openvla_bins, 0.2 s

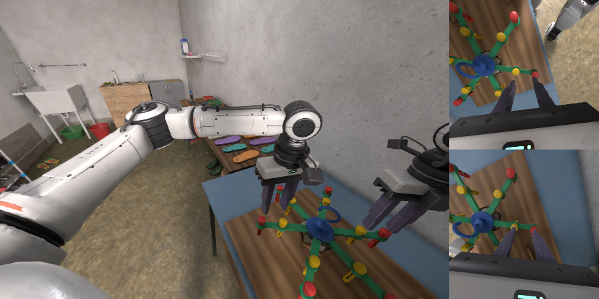R 403 195 385, 0 84 55, 99 8 -11, 46. L 141 160 423, 0 83 55, -98 11 -17, 46. Base. Camera 551, 0 -84 -55

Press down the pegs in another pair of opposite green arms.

128 129 130 128 127 127 91 126 140 123 129 168 153 92 128 128 128
